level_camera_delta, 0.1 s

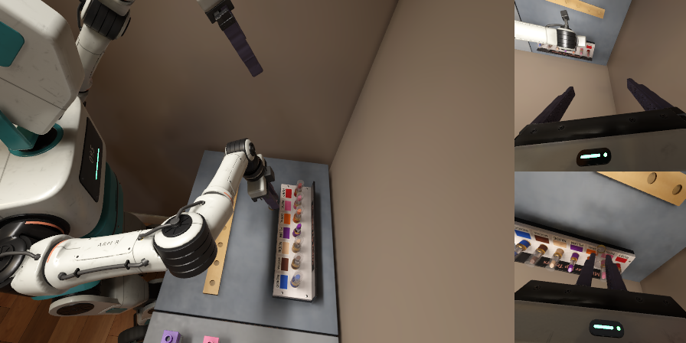R 90 748 469, 42 91 2, -4 0 100, 24. L -8 309 573, 48 87 13, -28 0 96, 128. Base. Camera 858, 4 79 62, 100 -5 0

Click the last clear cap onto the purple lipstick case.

R533475467500500500476
